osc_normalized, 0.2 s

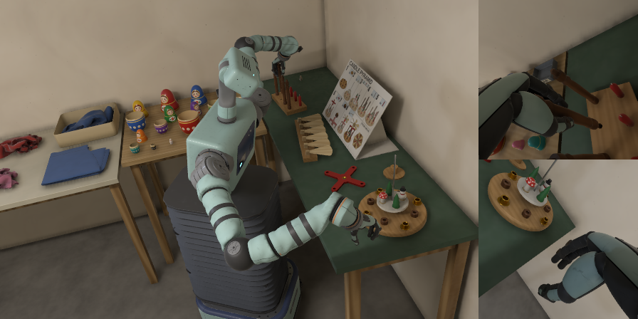R 573 -272 943, 0 0 -100, 72 70 0, 35, tips 12 15 104, 18 63 106, 4 63 105. L 29 768 967, 2 -1 -100, 92 -39 3, 11, tips 13 -27 104, 18 -51 106, 4 -49 105. Base. Camera 674 -1178 1897, -37 74 -57, 93 34 -16

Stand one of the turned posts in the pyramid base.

[0.000, 0.000, 0.000, 0.000, 0.000, 0.000, 0.13, 0.000, 0.000, 0.000, 0.000, 0.000, 0.000, 0.000, 0.000, 0.000, 0.219, -0.026, 0.171, 0.000, 0.000, 0.000, 1.00, 0.000, -0.008, -0.006, 0.004, 0.007, 0.000, 0.000, 0.000, 0.000, 0.000, 0.000, 0.000]
